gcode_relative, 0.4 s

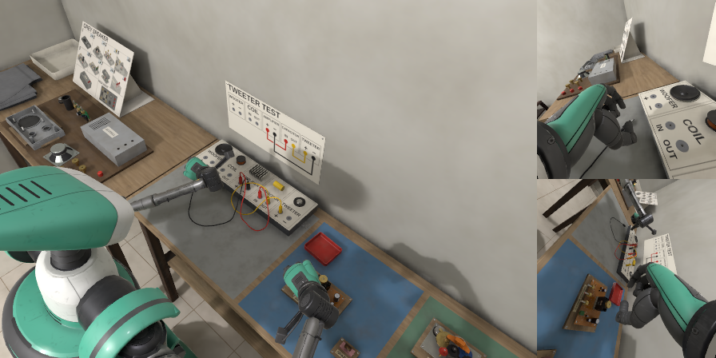R 437 -320 1000, 49 0 -87, 15 98 9, 16, tips 17 25 106, 17 69 107, 6 43 74, -10 40 66, -21 39 60. L 583 291 876, 38 32 -87, 14 -95 -29, 16, tips 17 -25 107, 17 -69 107, 6 -43 74, -10 -40 66, -21 -39 59. Base. Camera 6 -599 1940, 49 47 -73, 70 -72 1

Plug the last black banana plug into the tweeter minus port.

T1 G91 G1 X-0.5 Y0.3 Z-0.1 A0.0 B0.0 C0.0 S16.0
T2 G91 G1 X-0.6 Y-1.7 Z-13.7 A-9.6 B0.3 C13.4 S16.2
